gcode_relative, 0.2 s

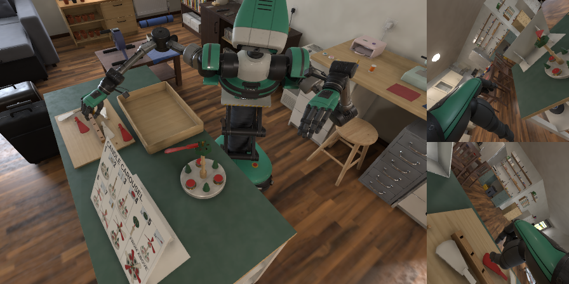R 338 -746 107, 15 -39 -91, 82 -46 33, 10, tips 15 29 125, 15 65 125, 6 43 75, -10 40 66, -21 39 59. L 556 148 310, 42 -6 -90, -65 67 -35, 96, tips 15 12 123, 21 -106 124, 4 -106 125, -13 -107 122, -28 -104 102. Base. Camera 1109 -154 834, -67 -2 -74, -5 100 2

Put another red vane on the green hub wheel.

T1 G91 G1 X-20.1 Y-42.2 Z-13.1 A0.9 B3.9 C-5.3 S10.0
